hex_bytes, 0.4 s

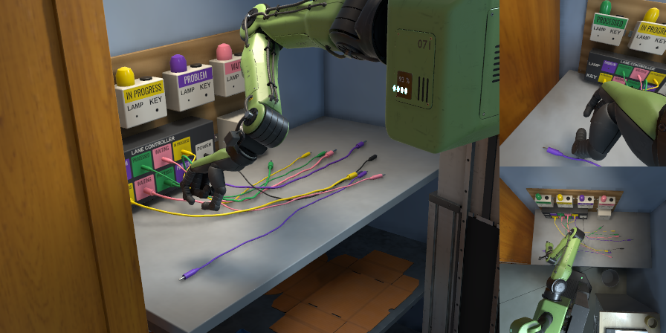R -133 510 1108, -30 91 -28, -73 -3 69, 13, tips 17 27 106, 17 67 108, 6 44 74, -10 40 66. Base. Camera 1455, -2 36 93, 100 6 0

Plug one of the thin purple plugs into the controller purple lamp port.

7FA80A7F97FD808809DC28008008008008008008008008008008008008008008AD
